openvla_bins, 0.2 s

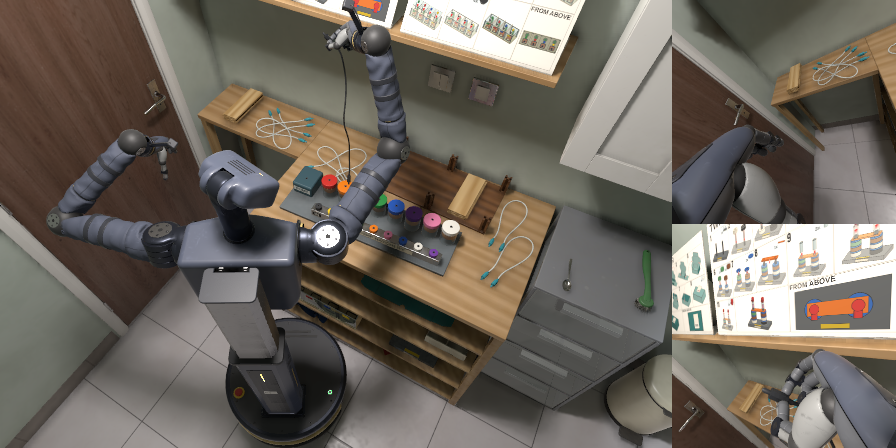R -21 -516 1258, -76 11 65, 35 -77 54, 1, tips 18 35 106, 18 57 108, 7 45 63, -10 43 56, -22 42 50. L -550 -201 1457, 3 58 81, 0 81 -58, 96, tips 15 12 123, 21 -106 124, 4 -106 125, -13 -107 122, -28 -104 102. Base. Camera 2204, -3 -58 -81

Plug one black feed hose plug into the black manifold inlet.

128 128 128 128 128 128 0 128 125 130 127 131 130 128 128 128 128 128 128 128 128 128 128 128 128 128 128 128 255 128 128 128 128 128 128 128 128 128 128 128 128 128 128 128 128 128 128
